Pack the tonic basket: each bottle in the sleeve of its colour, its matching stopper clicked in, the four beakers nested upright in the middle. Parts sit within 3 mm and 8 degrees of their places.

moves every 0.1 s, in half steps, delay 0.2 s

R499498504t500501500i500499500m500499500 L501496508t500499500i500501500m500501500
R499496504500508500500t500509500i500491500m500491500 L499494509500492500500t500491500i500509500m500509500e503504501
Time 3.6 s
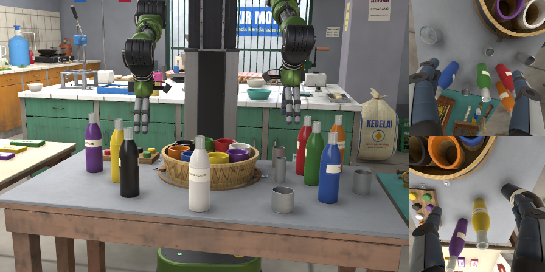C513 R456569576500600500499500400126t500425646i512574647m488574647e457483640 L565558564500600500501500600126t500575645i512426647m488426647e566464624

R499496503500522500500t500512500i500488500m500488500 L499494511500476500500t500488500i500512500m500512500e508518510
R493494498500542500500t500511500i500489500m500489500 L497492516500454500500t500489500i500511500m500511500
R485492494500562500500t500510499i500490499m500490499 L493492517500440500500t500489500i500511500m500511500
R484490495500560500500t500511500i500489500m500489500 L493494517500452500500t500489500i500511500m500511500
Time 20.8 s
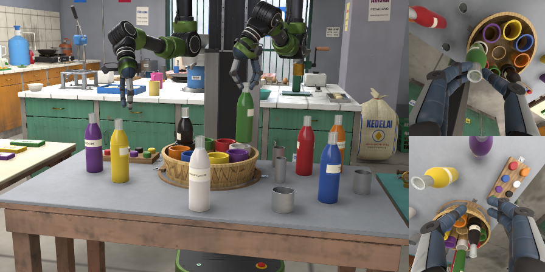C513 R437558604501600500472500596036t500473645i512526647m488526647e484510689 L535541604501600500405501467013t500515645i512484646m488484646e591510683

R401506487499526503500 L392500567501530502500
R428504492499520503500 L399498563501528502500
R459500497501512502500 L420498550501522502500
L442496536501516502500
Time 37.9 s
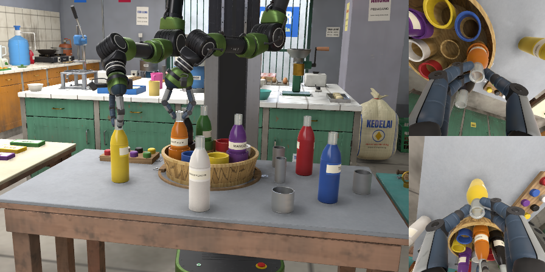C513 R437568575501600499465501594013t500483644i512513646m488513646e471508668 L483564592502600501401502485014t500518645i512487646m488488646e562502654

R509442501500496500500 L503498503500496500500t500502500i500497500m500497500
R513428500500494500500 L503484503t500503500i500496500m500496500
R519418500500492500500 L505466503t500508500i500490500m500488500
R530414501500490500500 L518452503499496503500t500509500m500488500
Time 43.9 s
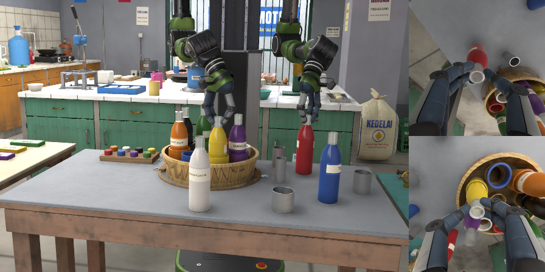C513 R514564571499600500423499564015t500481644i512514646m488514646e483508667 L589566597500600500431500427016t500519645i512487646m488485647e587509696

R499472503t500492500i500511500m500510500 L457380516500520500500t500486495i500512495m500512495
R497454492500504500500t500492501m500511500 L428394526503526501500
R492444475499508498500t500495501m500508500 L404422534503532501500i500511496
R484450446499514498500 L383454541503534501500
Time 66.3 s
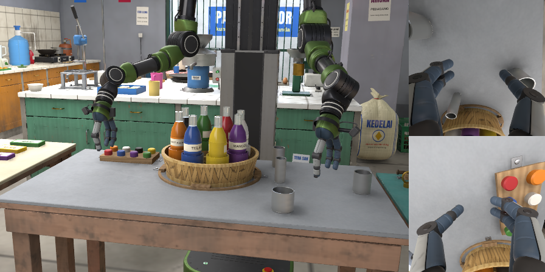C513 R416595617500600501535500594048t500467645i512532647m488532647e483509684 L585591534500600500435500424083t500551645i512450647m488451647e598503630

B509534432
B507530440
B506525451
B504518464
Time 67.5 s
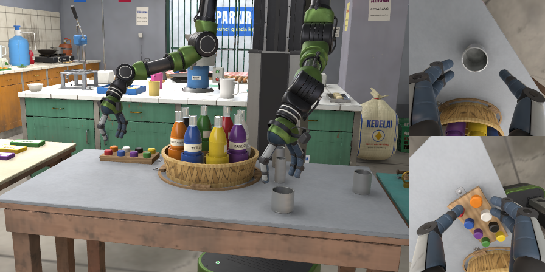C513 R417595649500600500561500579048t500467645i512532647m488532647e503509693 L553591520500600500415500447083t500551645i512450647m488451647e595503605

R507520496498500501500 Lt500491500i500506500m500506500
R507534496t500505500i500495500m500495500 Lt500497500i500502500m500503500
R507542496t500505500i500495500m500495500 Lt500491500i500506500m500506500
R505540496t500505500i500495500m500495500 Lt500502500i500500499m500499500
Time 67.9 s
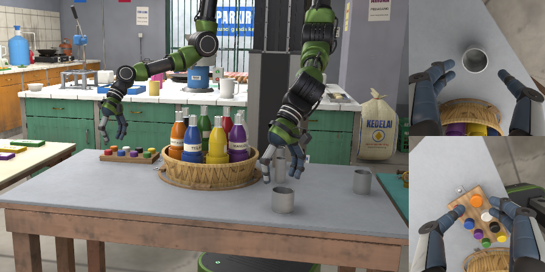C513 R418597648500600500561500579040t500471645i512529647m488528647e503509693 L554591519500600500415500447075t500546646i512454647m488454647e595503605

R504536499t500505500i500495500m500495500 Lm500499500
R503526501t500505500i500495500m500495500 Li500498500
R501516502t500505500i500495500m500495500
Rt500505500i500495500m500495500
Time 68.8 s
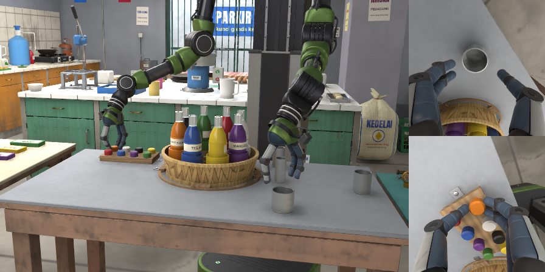C513 R418606647500600500561500579024t500478646i512519647m488519647e499509691 L554591520500600500415500447076t500547646i512454647m488454647e595503605

R501488502t500530484
R503472501i500476489m500476489
R509452495500496500500t500528486
R520436485500490500500i500475489
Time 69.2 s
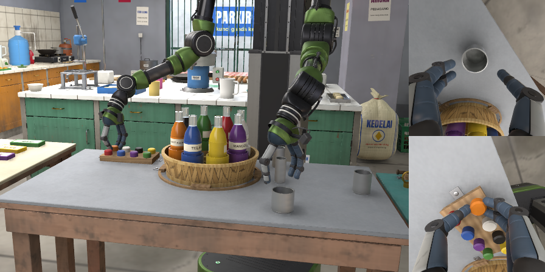C513 R418605647500600500561500579019t500482644i512519646m488518646e499509691 L553591519500600500415500447076t500547646i512454647m488454647e595503605

R544424467500482500500
R563418448500474500500
R581418433499466498500
R587420427499464498500
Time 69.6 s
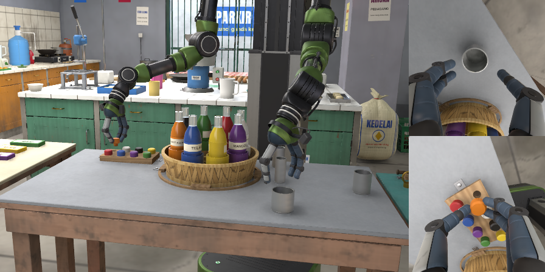C513 R421596645499600500557500582019t500482644i512519646m488518646e505510693 L554591520500600500415500447076t500547646i512454647m488454647e595503605

R593422425499462498500
R592424423500462500500
R594424422499462498500
R594424420499464498500
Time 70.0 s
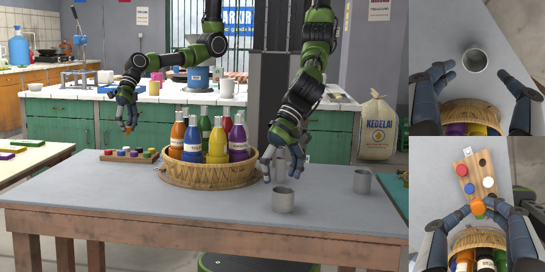C513 R435582633500600500540500592019t500482644i512519646m488518646e512510697 L554591519500600500415500447076t500547646i512454647m488454647e595503605

R594426422499462498500
R594426422499462498500
R594426422499462498500
R594424420499462498500
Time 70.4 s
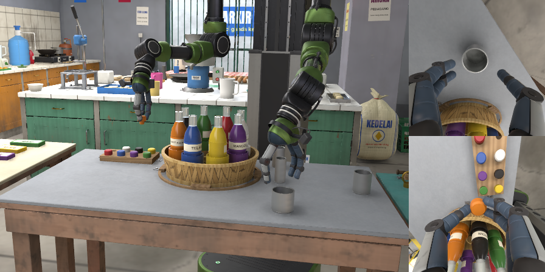C513 R450570620499600500519500598019t500482644i512519646m488518646e514510699 L554591519500600500415500447076t500547646i512454647m488454647e595503605

R594426420499462498500
R594430420499462498500
R592444421499464498500
R587460427499468498500
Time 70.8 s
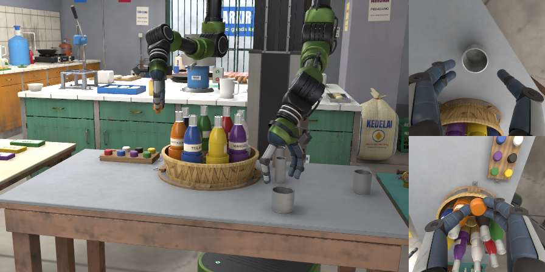C513 R466557606499600501497499600019t500482644i512519646m488518646e512510697 L554591519500600500415500447076t500547646i512454647m488454647e595503605

R568488444499476498500
R543510465499482498500
R522516484
Rt500527487m500475489
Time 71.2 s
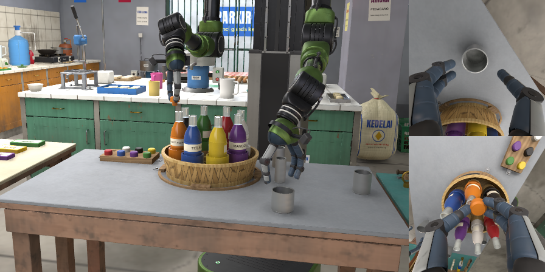C513 R481550594499600501478499598019t500482644i512519646m488518646e509510690 L554591519500600500415500447076t500547646i512454647m488454647e595503605

hold
R501500502497500499500
hold
hold
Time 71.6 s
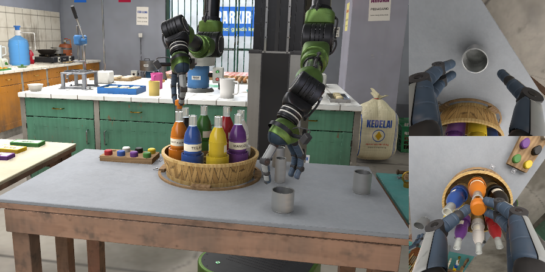C513 R483552592500600500474499596019t500482644i512519646m488518646e509509689 L554591519500600500415500447076t500547646i512454647m488454647e595503605

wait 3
R499500504 L499498503
hold
hold
R499498503
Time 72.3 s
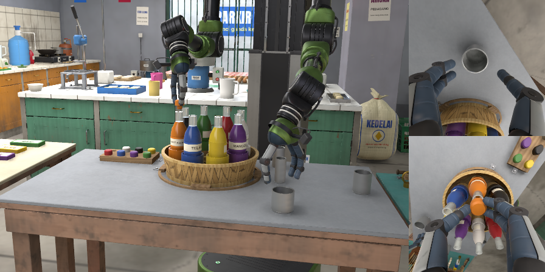C513 R483552592500600500474500596019t500482644i512519646m488518646e509509689 L554591519500600500415500447076t500547646i512454647m488454647e595503605

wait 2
R501498502
hold
R501500502503500501500
R500502500505500503500
R500504500506500504500
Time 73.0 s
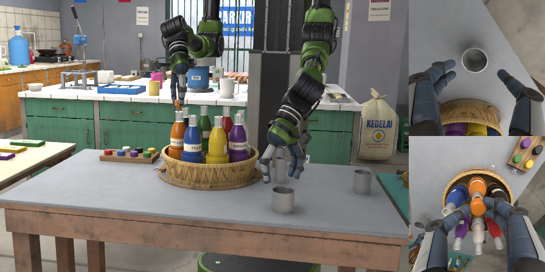C513 R483552592500600500474500596019t500482644i512519646m488518646e509510689 L553591519500600500415500447076t500547646i512454647m488454647e595503605

R502508499506500504500
R501516502508500504500
R501522502
R501524502
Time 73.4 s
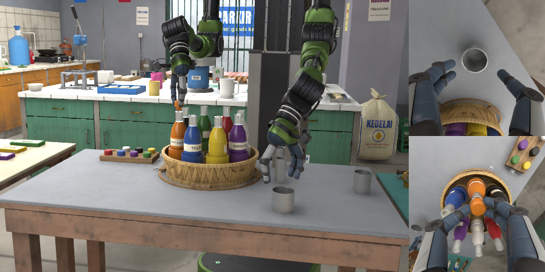C513 R483553591498600503474497596019t500482644i512519646m488518646e509509688 L553591519500600500415500447076t500547646i512454647m488454647e595503605

R501524502
R501522502
R501522502
R501528504t500526488i500474488m500474488
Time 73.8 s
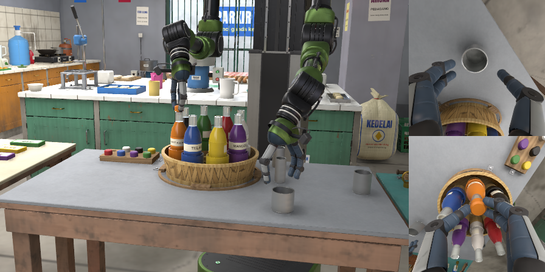C513 R483557591497600505474494596019t500482644i512519646m488518646e509509687 L553591519500600500415500447076t500547646i512454647m488454647e595503605

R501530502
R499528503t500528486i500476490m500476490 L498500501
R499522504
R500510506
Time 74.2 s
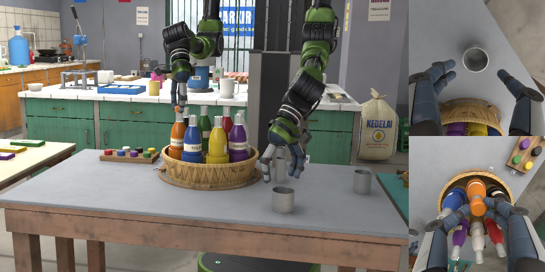C513 R483558591497600504474495596019t500482644i512519646m488518646e509509686 L554591520500600500415500447076t500547646i512454647m488454647e594502605

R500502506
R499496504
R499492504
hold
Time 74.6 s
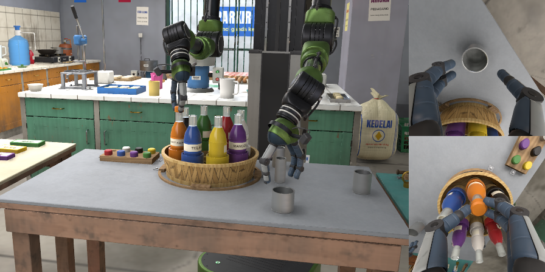C513 R483558591497600505474494596019t500483643i512519646m488519646e508509686 L553591520500600500415500447076t500547646i512454647m488454647e594503605

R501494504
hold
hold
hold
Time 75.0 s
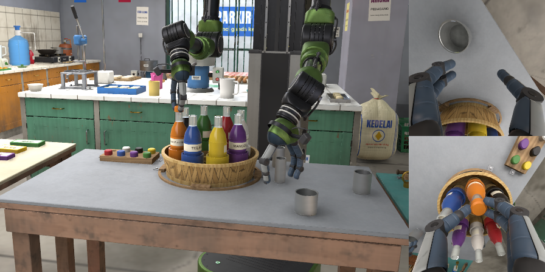C513 R483557591497600505474494596019t500483643i512520646m488519646e509509687 L553591520500600500415500447076t500547646i512454647m488454647e595503605

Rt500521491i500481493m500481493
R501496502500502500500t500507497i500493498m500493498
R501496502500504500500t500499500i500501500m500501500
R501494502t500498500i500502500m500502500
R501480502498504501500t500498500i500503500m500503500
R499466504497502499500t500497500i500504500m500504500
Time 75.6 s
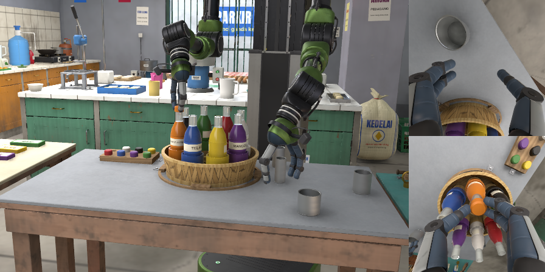C513 R483557591497600505475494597023t500481644i512521647m488520647e509509687 L553591520500600500415500447076t500547646i512454647m488454647e595503605

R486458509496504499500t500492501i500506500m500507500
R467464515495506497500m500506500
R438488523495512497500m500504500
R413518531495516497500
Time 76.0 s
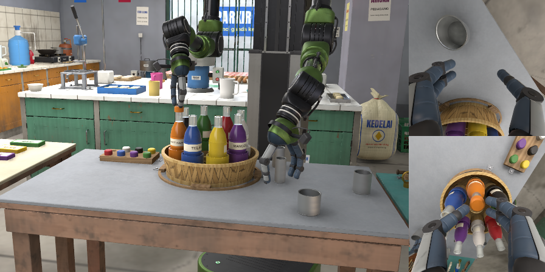C513 R483553591498600504476496597030t500477644i512525647m488524647e509509687 L553591520500600500415500447076t500547646i512454647m488454647e595503605

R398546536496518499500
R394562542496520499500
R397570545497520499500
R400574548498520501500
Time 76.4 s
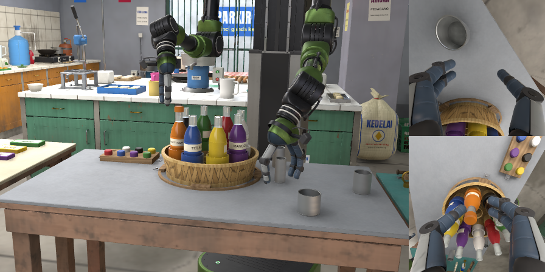C513 R470554595500600501484499599039t500472645i512528647m488528647e508509688 L553591520500600500415500447076t500547646i512454647m488454647e595503605

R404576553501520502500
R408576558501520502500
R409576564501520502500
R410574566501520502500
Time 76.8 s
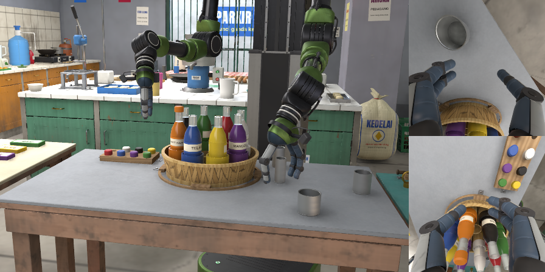C513 R453566603500600500496500600039t500472645i512528647m488528647e506509688 L553591520500600500415500447076t500547646i512454647m488454647e595503605

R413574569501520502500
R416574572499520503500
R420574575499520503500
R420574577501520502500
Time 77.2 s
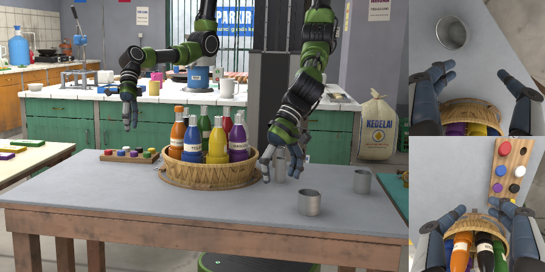C513 R437579613500600500508500600039t500472645i512528647m488528647e502509688 L553591520500600500415500447076t500547646i512454647m488454647e595503605

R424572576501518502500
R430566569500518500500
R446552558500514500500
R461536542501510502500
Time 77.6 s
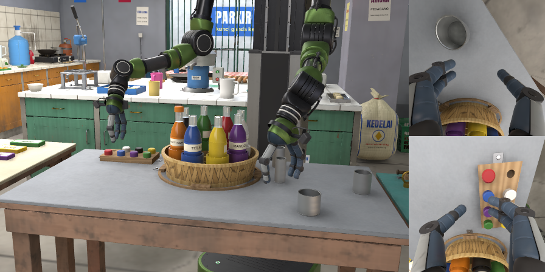C513 R423592626500600500519500598039t500472645i512528647m488528647e496508687 L553591520500600500415500447076t500547646i512454647m488454647e595503605

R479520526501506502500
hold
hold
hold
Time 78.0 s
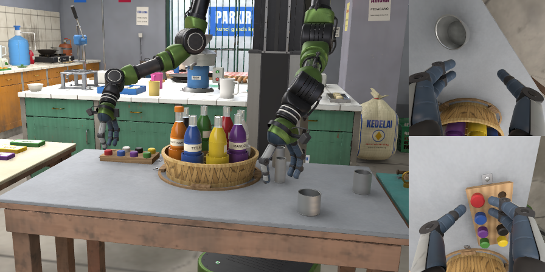C513 R415600634500600500526500597039t500472645i512528647m488528647e490507686 L553591520500600500415500447076t500547646i512454647m488454647e595503605

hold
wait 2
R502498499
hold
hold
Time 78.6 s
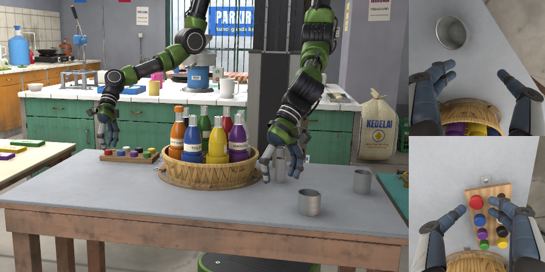C513 R415600634500600500526500597039t500472645i512528647m488528647e490507686 L553591520500600500415500447076t500547646i512454647m488454647e595503605

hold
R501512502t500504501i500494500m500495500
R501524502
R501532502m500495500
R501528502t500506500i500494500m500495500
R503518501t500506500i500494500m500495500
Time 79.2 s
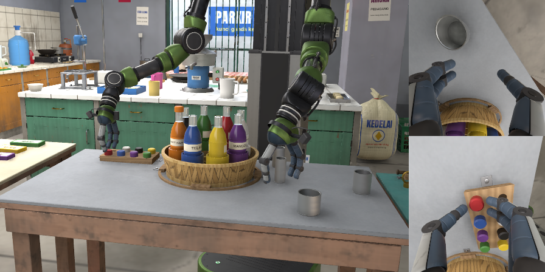C513 R415603634500600500526500597032t500475646i512524647m488524647e489506685 L553591520500600500415500447076t500547646i512454647m488454647e595503605

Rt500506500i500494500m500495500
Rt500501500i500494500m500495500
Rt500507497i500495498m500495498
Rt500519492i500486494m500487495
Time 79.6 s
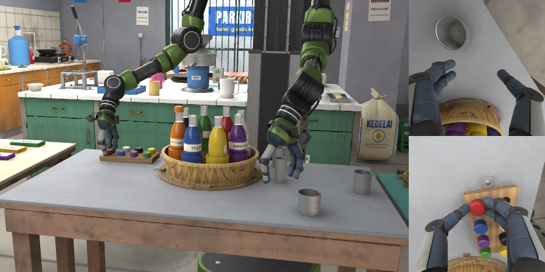C513 R415606634500600500526500597023t500479646i512519647m488520647e486505684 L553591520500600500415500447076t500547646i512454647m488454647e595503605

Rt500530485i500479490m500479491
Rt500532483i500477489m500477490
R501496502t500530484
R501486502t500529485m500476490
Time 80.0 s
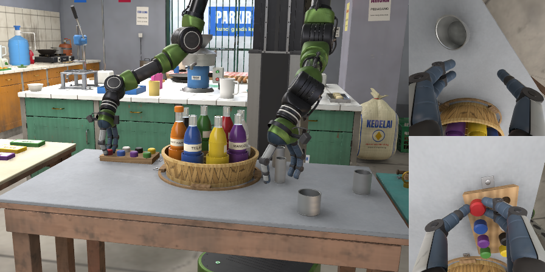C513 R415606634500600500526500597019t500482644i512517646m488519646e486505684 L553591520500600500415500447076t500547646i512454647m488454647e595503605

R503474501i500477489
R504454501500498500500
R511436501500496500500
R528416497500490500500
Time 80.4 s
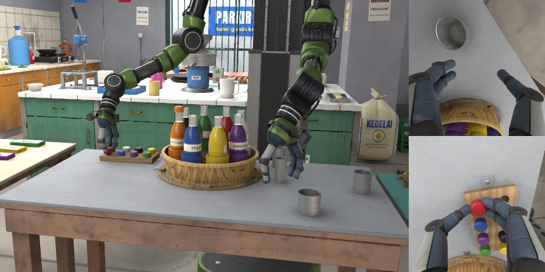C513 R415603634500600500526500597019t500482644i512517646m488519646e487506684 L553591520500600500415500447076t500547646i512454647m488454647e595503605

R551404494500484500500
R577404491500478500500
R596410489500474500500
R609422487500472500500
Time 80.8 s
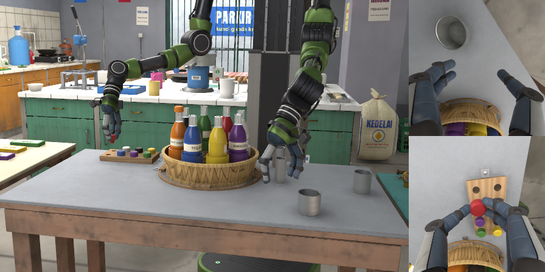C513 R420590633500600500520500598019t500482644i512517646m488519646e496508688 L553591520500600500415500447076t500547646i512454647m488454647e595503605

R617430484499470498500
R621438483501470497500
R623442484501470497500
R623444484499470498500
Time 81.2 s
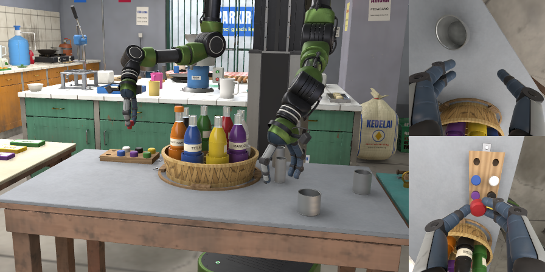C513 R438576631499600500504500600019t500482644i512517646m488519646e510510695 L553591520500600500415500447076t500547646i512454647m488454647e595503605

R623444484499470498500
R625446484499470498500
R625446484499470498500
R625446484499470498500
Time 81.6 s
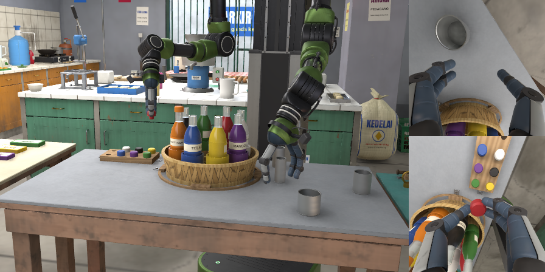C513 R459567628499600500487500599019t500482644i512517646m488519646e519509703 L553591520500600500415500447076t500547646i512454647m488454647e595503605

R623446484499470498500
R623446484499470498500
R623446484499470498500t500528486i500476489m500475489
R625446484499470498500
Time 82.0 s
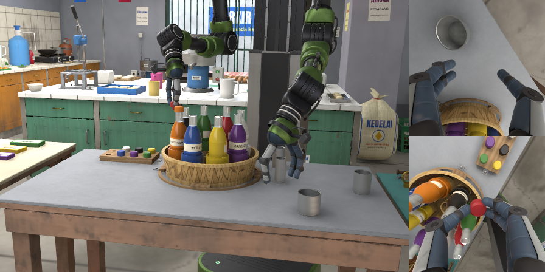C513 R480558625499600500470500595019t500482644i512517646m488519646e523508712 L553591520500600500415500447076t500547646i512454647m488454647e595503605

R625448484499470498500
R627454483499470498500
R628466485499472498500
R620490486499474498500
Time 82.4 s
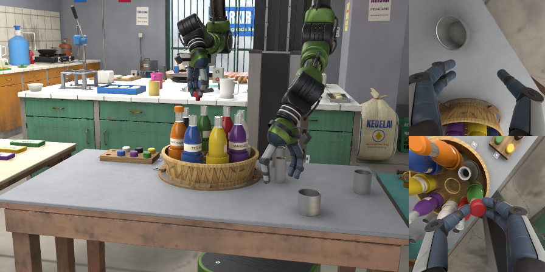C513 R500549622499600500454499589019t500482644i512517646m488519646e520507718 L553591520500600500415500447076t500547646i512454647m488454647e594503605

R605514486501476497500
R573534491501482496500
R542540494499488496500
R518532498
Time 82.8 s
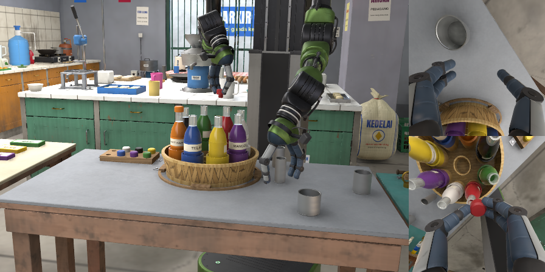C513 R519547619499600500441499581019t500482644i512517646m488519646e513507719 L553591520500600500415500447076t500547646i512454647m488454647e594503605

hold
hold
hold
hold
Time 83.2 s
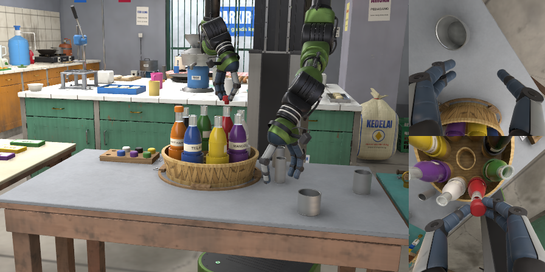C513 R523552619500600500438500579019t500482644i512517646m488519646e512507718 L553591520500600500415500447076t500547646i512454647m488454647e594503605

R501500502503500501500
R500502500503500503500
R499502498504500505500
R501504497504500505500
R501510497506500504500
